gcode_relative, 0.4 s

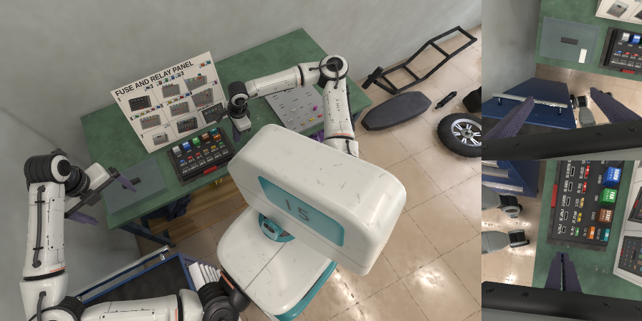R 444 -199 937, 3 9 -100, 95 -32 0, 4. L 468 283 1117, 0 0 -100, 0 -100 0, 128. Base. Camera 25 133 1822, 34 -27 -90, -71 -70 -5

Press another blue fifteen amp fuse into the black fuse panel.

T1 G91 G1 X28.1 Y87.9 Z0.1 A0.0 B0.0 C0.0 S0.2
